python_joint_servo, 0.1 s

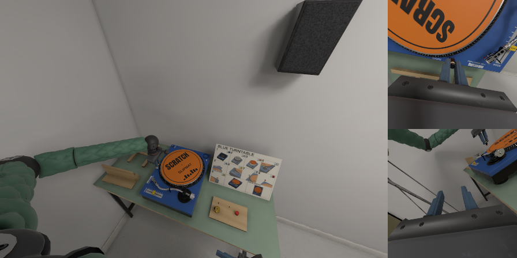R joints -46 28 -13 129 -70 49 99, 225 -67 203, 24 97 0, 88 -22 -43, 42. L joints 48 60 -74 110 64 -77 -51, 641 352 173, -1 -1 -100, -98 18 1, 11. Torso joints 935. Base. Head 9 39. Camera 140 17 926, 77 12 -63, 16 -99 0
right.servo_j([-0.812, 0.495, -0.235, 2.260, -1.222, 0.859, 1.722])
right.gripper.move(0.042)
left.servo_j([0.831, 1.054, -1.285, 1.911, 1.120, -1.345, -0.896])
left.gripper.move(0.011)
torso.move(0.935)
base.move(0.000, 0.000, 0.000)
head.move(0.160, 0.674)

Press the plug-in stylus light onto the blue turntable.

right.servo_j([-0.812, 0.495, -0.234, 2.260, -1.221, 0.859, 1.721])
left.servo_j([0.824, 1.066, -1.283, 1.886, 1.121, -1.325, -0.927])
left.gripper.move(0.000)
head.move(0.158, 0.674)
